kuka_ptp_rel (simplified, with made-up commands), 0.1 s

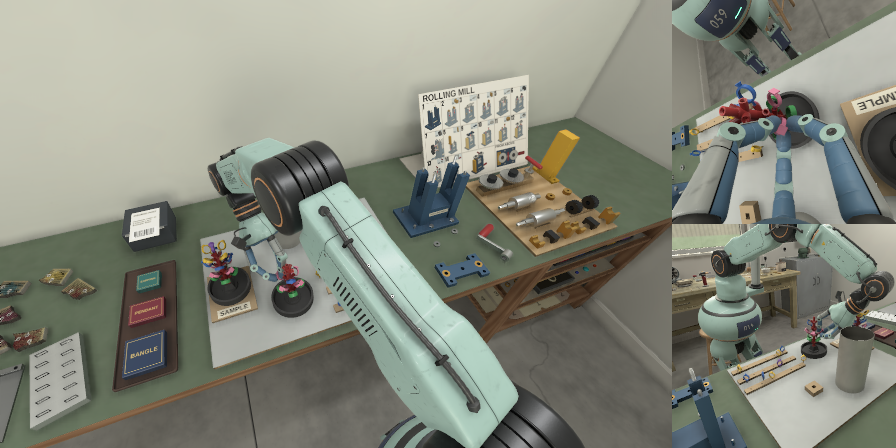R joints -3 57 61 0 96 -18, 470 24 103, -66 -2 -75, 71 34 -62, 8, tips 0 -12 146, 10 6 146, -10 6 146. Torso joints 285. Base. Camera 37 164 736, 56 -40 -73, -58 -82 0

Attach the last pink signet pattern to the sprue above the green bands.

PTP_REL {A1 -0.01, A2 0.28, A3 -0.62, A4 0.01, A5 0.35, A6 0.01}
GRIP(13.6)
